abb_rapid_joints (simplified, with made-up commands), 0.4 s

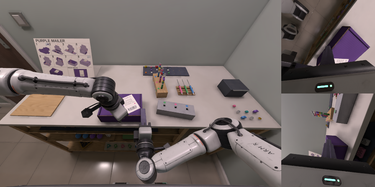R joints 50 13 -113 113 146 108 -165, 433 -12 867, 98 3 -19, -19 2 -98, 0. L joints 89 34 -104 119 73 -78 43, 401 110 856, 17 0 -99, 69 71 12, 0. Torso joints 359. Base. Head 0 48. Camera 147 0 1326, 67 0 -74, 0 -100 0
T_ROB_R: MoveAbsJ [50.0,13.5,-113.4,112.7,145.7,107.9,-164.5], v10, fine, tool0;
T_ROB_R: g_MoveTo 0.0;
T_ROB_L: MoveAbsJ [89.4,34.3,-103.7,119.1,72.7,-77.7,43.1], v10, fine, tool0;
T_ROB_L: g_MoveTo 0.0;
Set_torso [358.8];
Set_base [0.0,0.0,0.0];
Set_head [0.1,48.1];

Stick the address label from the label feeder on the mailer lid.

T_ROB_R: MoveAbsJ [49.9,13.8,-113.2,112.5,146.9,107.2,-164.6], v20, fine, tool0;
T_ROB_R: g_MoveTo 0.3;
T_ROB_L: MoveAbsJ [89.8,34.3,-103.2,118.8,73.2,-78.0,42.6], v20, fine, tool0;
Set_base [0.0,0.1,0.0];
Set_head [-0.1,48.0];
